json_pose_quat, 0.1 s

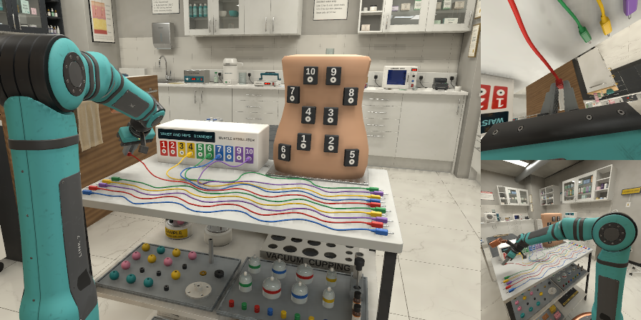R 746 3 90, 56 43 -71, -59 80 2, 12. Camera -531 -265 411, 96 -10 -27, -10 -100 0
{"arm": {"position": [0.746, 0.003, 0.090], "rotation": [0.361, -0.286, 0.879, 0.126], "gripper": 0.012}}

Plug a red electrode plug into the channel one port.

{"arm": {"position": [0.757, -0.008, 0.098], "rotation": [0.374, -0.198, 0.902, 0.084], "gripper": 0.000}}
